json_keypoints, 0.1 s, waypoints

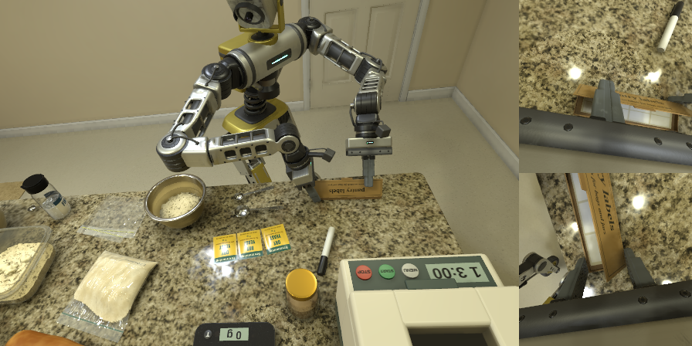R 449 -227 15, 25 23 -94, 67 -74 0, 52. L 564 -144 59, 43 -48 -77, -75 -67 0, 0. Camera 826 -698 686, -58 43 -69, 68 72 -12
{"right": {"points": [418.6, -254.0, 127.7, 424.9, -200.0, 14.8, 472.9, -253.3, 14.8]}, "left": {"points": [512.5, -86.4, 150.9, 556.5, -150.6, 59.1, 571.4, -137.3, 59.0]}}

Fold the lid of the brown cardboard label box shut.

{"right": {"points": [418.0, -253.8, 127.0, 425.4, -201.3, 13.9, 472.2, -252.5, 14.5]}, "left": {"points": [506.2, -79.5, 145.0, 550.5, -143.3, 53.0, 565.3, -129.8, 52.9]}}
